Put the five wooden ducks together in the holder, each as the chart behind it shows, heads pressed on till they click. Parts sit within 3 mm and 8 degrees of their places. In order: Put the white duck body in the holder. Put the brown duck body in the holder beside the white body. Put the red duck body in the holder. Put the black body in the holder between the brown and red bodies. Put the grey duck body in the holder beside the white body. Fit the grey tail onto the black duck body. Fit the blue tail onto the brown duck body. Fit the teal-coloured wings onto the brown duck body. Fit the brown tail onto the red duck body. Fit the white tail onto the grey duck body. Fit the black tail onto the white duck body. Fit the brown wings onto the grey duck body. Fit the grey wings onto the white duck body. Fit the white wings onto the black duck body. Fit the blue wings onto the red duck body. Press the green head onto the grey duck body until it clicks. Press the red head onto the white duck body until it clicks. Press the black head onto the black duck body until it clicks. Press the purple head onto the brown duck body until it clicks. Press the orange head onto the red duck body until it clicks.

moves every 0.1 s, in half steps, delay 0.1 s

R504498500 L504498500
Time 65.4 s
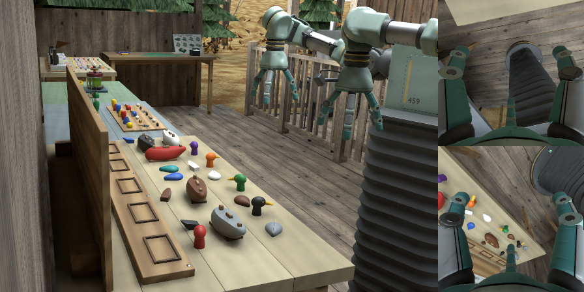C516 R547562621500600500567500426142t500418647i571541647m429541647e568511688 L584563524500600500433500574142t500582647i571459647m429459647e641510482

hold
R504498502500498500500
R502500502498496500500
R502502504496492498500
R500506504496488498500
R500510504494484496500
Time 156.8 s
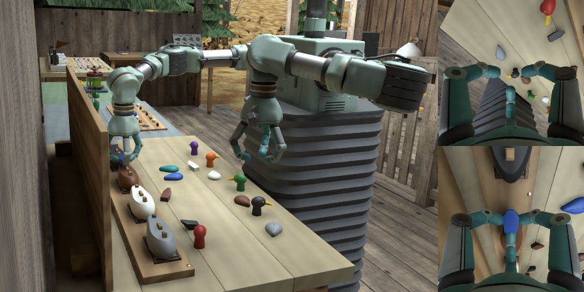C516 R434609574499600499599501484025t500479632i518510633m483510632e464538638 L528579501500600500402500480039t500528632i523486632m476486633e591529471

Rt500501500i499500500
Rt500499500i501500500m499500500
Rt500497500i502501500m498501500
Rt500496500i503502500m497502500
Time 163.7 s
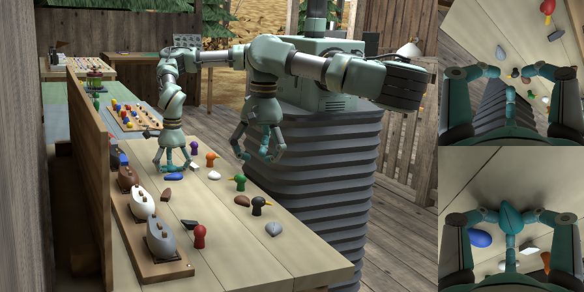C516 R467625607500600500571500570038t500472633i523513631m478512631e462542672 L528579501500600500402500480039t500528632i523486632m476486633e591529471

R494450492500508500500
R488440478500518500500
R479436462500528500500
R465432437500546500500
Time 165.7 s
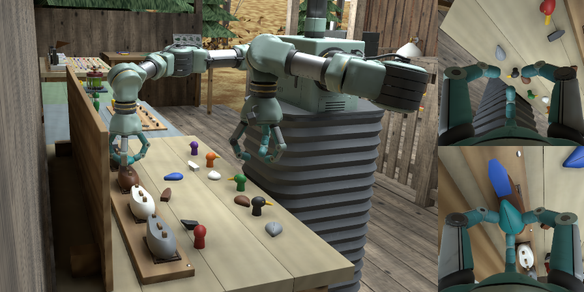C516 R439604560500600501592501460037t500472633i524513631m478511631e470536623 L528579501500600500402500480039t500528632i523486632m476486633e591529471

hold
hold
hold
hold
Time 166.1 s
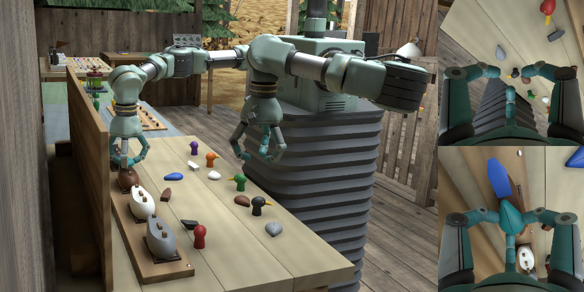C516 R439605560499600501592501460037t500472633i524513631m478511631e470537623 L528579501500600500402500480039t500528632i523486632m476486633e591529471

Rt500520487i475483480m525490481
R504496504
hold
hold
R502496504
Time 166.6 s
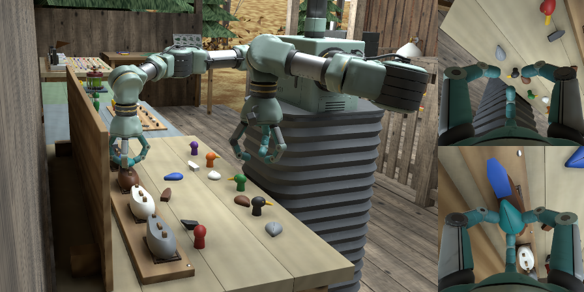C516 R439605560499600501592501460037t500472633i524513632m479512631e470537623 L528579501500600500402500480039t500528632i523486632m476486633e591529471

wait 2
R504504502500504502500
R504510502502508504500
R504514502502508504500
R504514502
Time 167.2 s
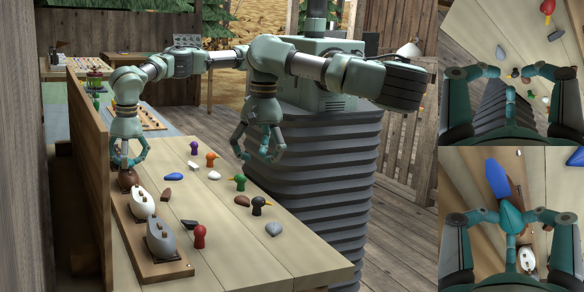C516 R439606560498600502591503458037t500472633i525513632m479512631e470537623 L528579501500600500402500480039t500528632i523486632m476486633e591529471

R502512502
R502512504
R502510504i474484480m524489482
R502508504
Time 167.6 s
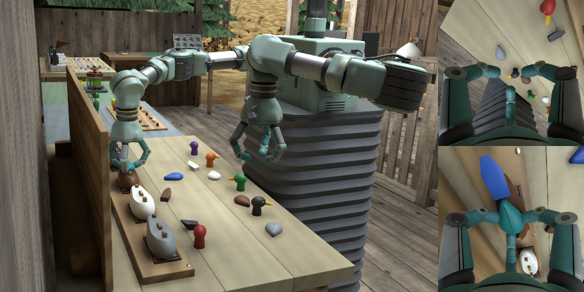C516 R439609560497600503590504457037t500472633i525513632m479512631e471539622 L528579501500600500402500480039t500528632i523486632m476486633e591529471

R502504504
hold
hold
Rt500515491i479487486m519491488
Rt500505498i492495497m507497497
